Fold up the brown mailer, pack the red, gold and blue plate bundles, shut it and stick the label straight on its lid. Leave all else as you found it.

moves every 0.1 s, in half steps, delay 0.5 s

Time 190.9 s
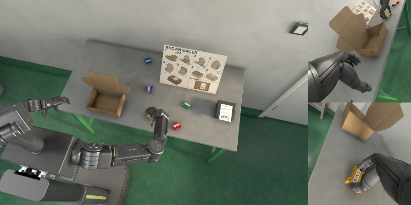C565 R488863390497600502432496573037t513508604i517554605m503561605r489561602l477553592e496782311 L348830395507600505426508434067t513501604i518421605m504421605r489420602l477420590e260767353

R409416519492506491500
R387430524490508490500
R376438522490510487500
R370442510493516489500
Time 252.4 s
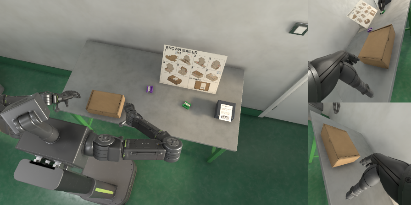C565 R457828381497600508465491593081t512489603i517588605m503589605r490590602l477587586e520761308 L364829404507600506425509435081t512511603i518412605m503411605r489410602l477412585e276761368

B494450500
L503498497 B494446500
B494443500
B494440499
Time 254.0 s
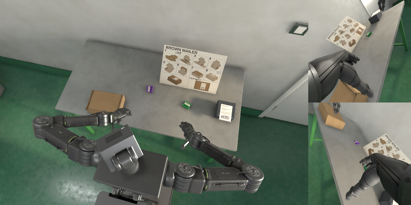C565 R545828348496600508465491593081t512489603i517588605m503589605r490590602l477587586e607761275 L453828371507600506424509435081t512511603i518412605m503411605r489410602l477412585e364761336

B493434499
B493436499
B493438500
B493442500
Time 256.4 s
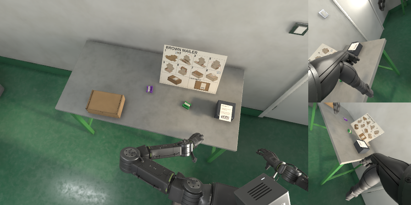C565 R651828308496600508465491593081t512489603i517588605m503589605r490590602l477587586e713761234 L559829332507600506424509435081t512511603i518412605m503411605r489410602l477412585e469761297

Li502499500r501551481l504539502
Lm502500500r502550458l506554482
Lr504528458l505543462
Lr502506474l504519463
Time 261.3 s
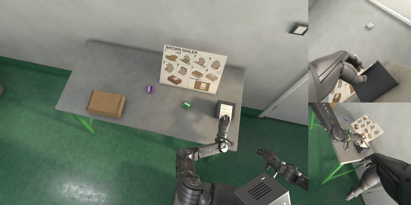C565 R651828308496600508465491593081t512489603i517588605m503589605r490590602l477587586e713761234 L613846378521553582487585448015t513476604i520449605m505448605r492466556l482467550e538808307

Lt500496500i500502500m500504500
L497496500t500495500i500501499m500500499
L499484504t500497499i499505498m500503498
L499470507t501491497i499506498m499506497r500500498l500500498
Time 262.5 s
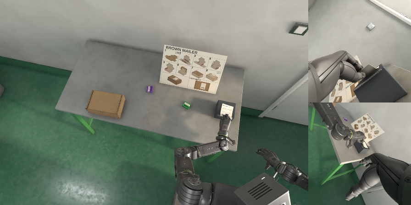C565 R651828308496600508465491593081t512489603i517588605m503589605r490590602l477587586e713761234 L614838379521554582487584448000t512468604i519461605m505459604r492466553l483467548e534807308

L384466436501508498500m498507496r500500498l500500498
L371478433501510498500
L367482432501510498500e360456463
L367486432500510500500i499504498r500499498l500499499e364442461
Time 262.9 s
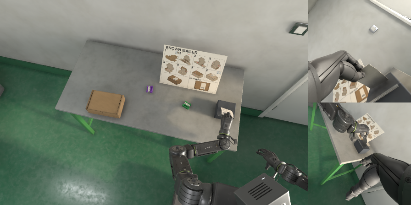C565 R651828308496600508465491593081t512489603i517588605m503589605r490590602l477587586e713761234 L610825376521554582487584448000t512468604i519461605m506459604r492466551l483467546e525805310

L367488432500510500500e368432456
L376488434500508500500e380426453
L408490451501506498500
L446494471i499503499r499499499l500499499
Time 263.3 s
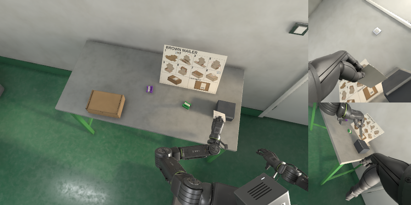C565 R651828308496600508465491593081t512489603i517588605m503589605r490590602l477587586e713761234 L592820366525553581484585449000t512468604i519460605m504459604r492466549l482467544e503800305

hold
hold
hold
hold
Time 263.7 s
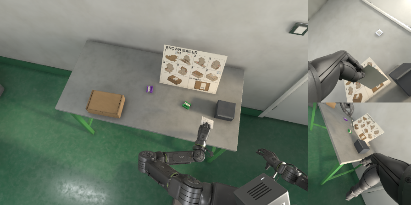C565 R651828308496600508465491593081t512489603i517588605m503589605r490590602l477587586e713761234 L574818356529554579482584450000t512468604i520461605m504459604r492466548l482466543e488792300

hold
B500503500
B500509501
B501516502
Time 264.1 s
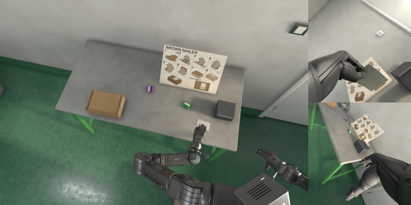C565 R651828308496600508465491593081t512489603i517588605m503589605r490590602l477587586e713761234 L570818354530553579482585450000t512468604i520460605m504459604r491465547l482465542e482788297

L494500501500500500500 B501522502
B501528502
L496500499 B501534503
B502539504
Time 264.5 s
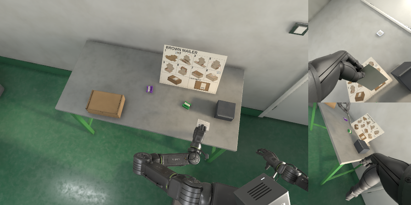C565 R650829308496600508465491593081t512489603i517588605m503589605r490590602l477587586e711761235 L569818354530553579482585450000t512468604i520460605m504459604r491465547l482465542e481788297

B502544505
B502549505
B502554505
Lt501486494m501508495r500499500 B502558505
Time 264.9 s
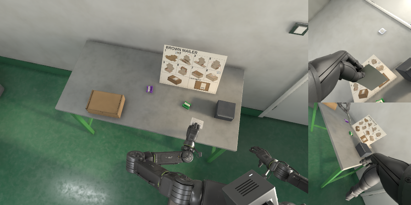C565 R638828312496600508465491593081t512489603i517588605m503589605r490590602l477587586e700761239 L556818358529553580482585450000t512468604i520460605m504459604r491465547l482465542e469788300

B502562506
B502564506
B502567507
B502569507
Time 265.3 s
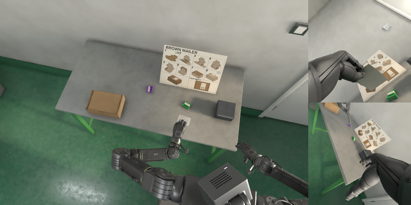C565 R617828319496600508463491593081t512489603i517588605m503589605r490590602l477587586e680761247 L535818364528553580483585450000t512468604i520460605m504459604r491465547l482465542e448788304

B503570507
B503571507
B502571507
B502571507
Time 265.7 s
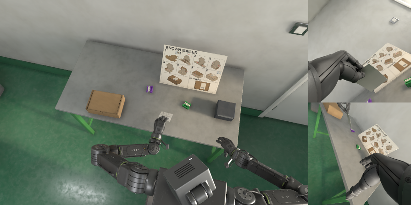C565 R588828328496600508462491592081t512489603i517588605m503589605r490590602l477587586e653761257 L505818370526553581484585449000t512468604i520459605m503460604r491464547l482465542e420788310

B503570507
B503569506
B502567506
Lt500486495i498505498 B502564506
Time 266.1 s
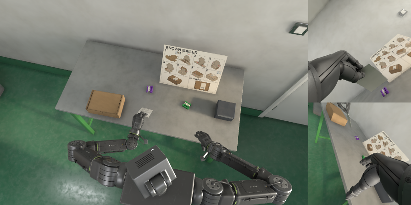C565 R561828336496600508460491591081t512489603i517588605m503589605r490590602l477587586e630761265 L477818377525553581485585449000t512468604i520459605m503460604r491464547l482465542e397788314

B502560506
B502557506
B502553505
B502548504
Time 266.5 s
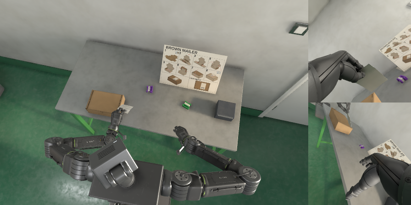C565 R525828345496600508458491590081t512489603i517588605m503589605r490590602l477587586e593761276 L441818384523553582486585449000t512468604i520459605m503460604r491464547l482465542e358788319

B502543504
B501538504
B501533503
B501527503
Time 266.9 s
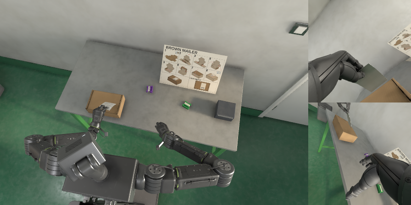C565 R502828350496600508456491590081t512489603i517588605m503589605r490590602l477587586e574761282 L417818388522553582487585449000t512468604i520459605m503460604r491464547l482465542e338788322

B501520502
B500514501
B500508501
hold
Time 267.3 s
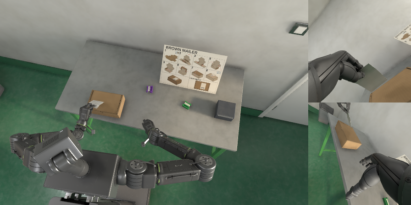C565 R482828355496600508455491589081t512489603i517588605m503589605r490590602l477587586e552761288 L396818391521553582487585448000t512468604i520459605m503460604r491464547l482465542e315788325

hold
hold
hold
hold
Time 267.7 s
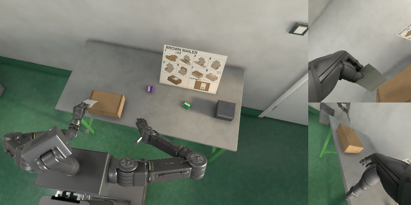C565 R475828356496600508455491589081t512489603i517588605m503589605r490590602l477587586e545761290 L389818392520553582487585448000t512468604i520459605m503460604r491464547l482465542e309788325

hold
Rt512507502i501505498m500502500
Rt538530499i502517492m500512498r499506498l499502499
Rt551556485i504524486m500526491r498515494l496507496
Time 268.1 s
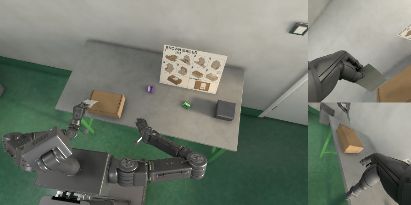C565 R475828356495600508455491589081t512489603i517588605m503589605r490590602l477587586e545761290 L389818392520553582487585448000t512468604i520459605m503460604r491464547l482465542e308788325

Rt537574467i505529478m500532484r497521489l493512490
Rt504572460i503518485m500526484r496526482l492513488
Rt486548471i502510490l493511489
Rt483524486m500507494
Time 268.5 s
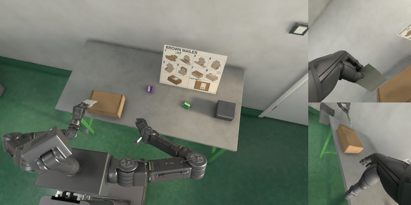C565 R475828356495600508455491589081t526496605i518592603m503593605r490591602l477587586e545761290 L389818392520553582487585448000t512468604i520459605m503460604r491464547l482465542e309788325

Rt489509495
R502500501500498500500t494504498i500502497 L503500500
R521512525498488493500t496502499i500502497l499502498 L535500514500498500500
R544524557496474489500i500503496m500500499 L576502531500496500500
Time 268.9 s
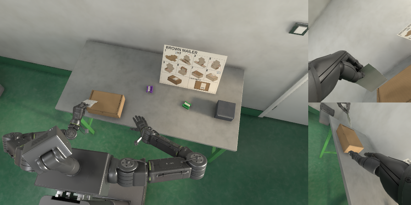C565 R475828356495600508455491589032t559578567i522618585m503626588r486619585l469599577e545761290 L389818392520553582487585448000t512468604i520459605m503460604r491464547l482465542e309788325

R547536588496462489500i500503496 L608504545500494500500
R535540609499454492500m501500500 L623506552500494500500e612566553
R503538616504452501500 L615512553e610554549
R470534615508452506500 L594520549500496500500e599540543
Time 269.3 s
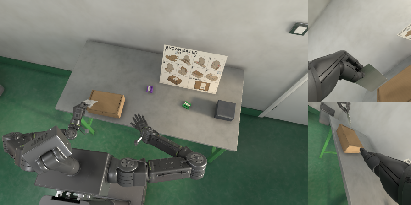C565 R476829357496600508453492588024t548587562i522618584m503629586r485622582l467602573e545761290 L390818393520553582488585448000t512468604i520459605m503460604r491464547l482465542e309789326

R442528608510456513500m500499500 L562530538
R422526601512460517500 L532538524t499486495i498506498
R411524595512462520500 L512540507
R405524593513464521500 L502540494
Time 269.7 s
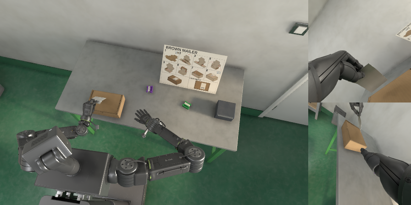C565 R481835369500600505437496577025t546587562i522619583m504629585r485622582l466603572e543762297 L405819400518553583489585448000t512468604i520459605m503460604r491464547l482465542e321797331

R404524592512464523500 L497538485
R406524586512466523500m500500501 L495536478
R428518562509474518500 L493536474497500500500
Rm499500500 L493534474
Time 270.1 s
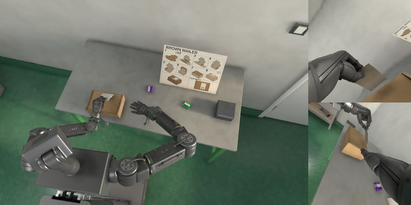C565 R473840387491599508420488560024t546587562i522619583m504628586r485622582l466603572e536766315 L415824406516553583490585448000t512468604i519459605m503460604r491464547l482465542e334803336

R480504509503494505500 L495524481497500500500
hold
Rm500501500 L501504493
hold
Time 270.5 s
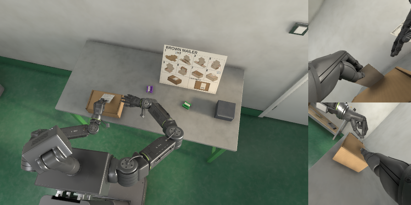C565 R457844403477597510412475541024t546587562i522619583m504629586r485622582l466603572e519781329 L415831404517553583490585448000t511468604i519460605m503460604r491464547l482465542e335805334

hold
Rm501500500
Ri500501498m500499500
Ri500502497
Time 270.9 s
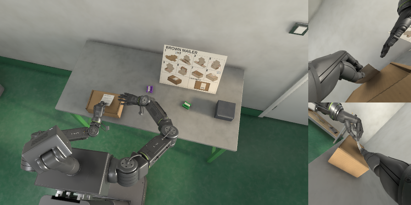C565 R454845405474596511412472538024t546587562i522619583m503628585r485622582l466603572e516783331 L415834401516554582490584447000t511468604i519460605m503460604r491464547l482465542e335806333

R500498497
R498496496m500499500 L500498497
Rm500499500
Rm500503496
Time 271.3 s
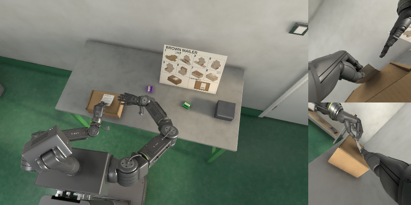C565 R454845405474596511412472538025t546587562i522619583m504629586r485622582l466603572e516783331 L415834401516554582490584447000t511468604i519460605m503460604r491464547l482465542e335806333

R500498497
L501498498
hold
hold
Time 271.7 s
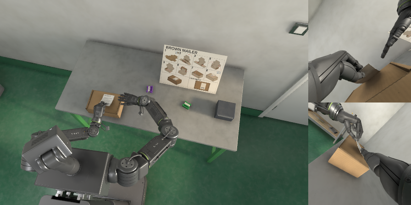C565 R454845404474596511412472538023t546587562i522619583m503625590r485622582l466603572e516783331 L415834401516554582490584447000t511468604i519460605m503460604r491464547l482465542e335806333

Rm500499500 L500498497500502500500
R496500499m500503497 L500500497500504500500
R475502502500494500500 L499506494499504502500
R451506509500490500500 L498516493496502502500
R433510512500488500500m500500499 L498522490
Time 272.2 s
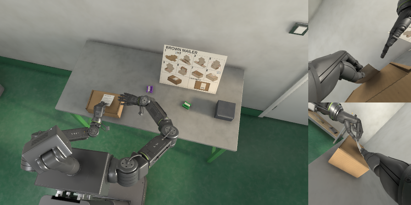C565 R454845404474596511412472538023t546587562i522619583m503626589r485622582l466603572e516783330 L415834401516554582490584447000t511468604i519460605m503460604r491464547l482465542e336806333

R423514515501490498500i501501498m500500499e440510539 L498526490494500501500
R420516515i501502497e438510537 L498528490494500501500
R425518513m500499500e439510533 L498528493494500501500
R446520510m500503496e451514522 L499520494496500502500
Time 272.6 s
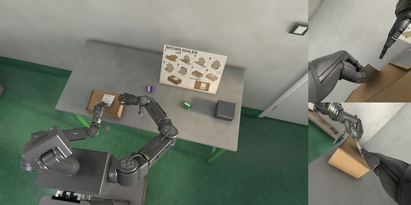C565 R452845405474596510411472537024t546587562i522619583m503628588r485622582l466603572e516783331 L415835401517555582488584446000t511468604i519460605m503460604r491464547l482465542e335806333

R469524503e463516511
R488526498e475516505
R497526497
R500526497
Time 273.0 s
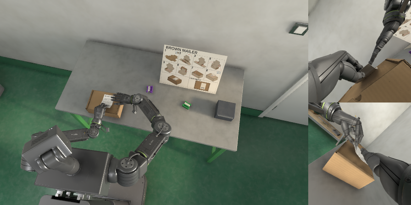C565 R439848407474596509409472532023t546587562i523619583m503625590r485622582l466603572e505786337 L415840400517558580488582444000t511468604i519460605m503460604r491464547l482465542e336807331

R500526497
R500518497
R500512497500500500500m500498502
Ri500501499m500500499r500501499
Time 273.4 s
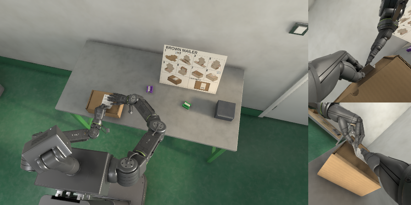C565 R435852408474596509409472532023t546587562i523619583m503626589r485622582l466603572e500788339 L415841399517558579488581443000t511468604i519460605m503460604r491464547l482465542e336807331

Rm500500499r500501499
Ri500500499m500497502r500501499
Ri500498502m500497502 Lt499485494m501507496
Rm500499499 Lt499488496i499504499m501506497
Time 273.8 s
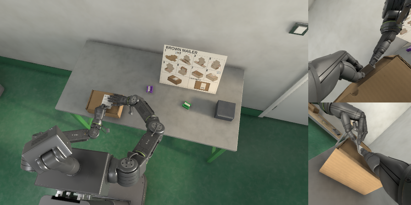C565 R435855408473596510410471532025t546587562i523620582m504629586r485622582l466603572e498790338 L415841399517559579487581443000t511468604i519460605m503460604r491464547l482465542e336807331

Ri500500498m500497502 Lt500496499i500501500m500502499
Ri500501497m500497502 Lt500501500i500499500m498500500
Ri500501497m500497501 Lt500501500i500499500m498499500
Rm500500497 Lt500502500i500498501m499498500
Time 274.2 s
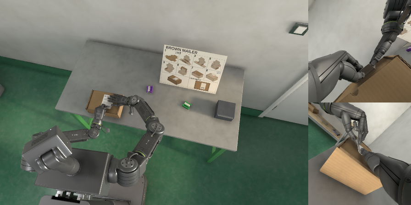C565 R435855408472596510410470532026t546587562i523621581m504630585r485623580l466603572e498790338 L415841399517559579487581443000t511468604i519460605m503460604r491464547l482465542e336807331

Ri500500497m500499499 Lt500502500i500495501m499497500
Rm500500497r500499501 Lt500505500i500491501m499493501r500501501l500500501
R501500498i501502496m500499499 Lt501508500i500486501m501491501l501502502
Ri500501499m501499500 Lt501508499i501488501m501491501r500502505l500501503
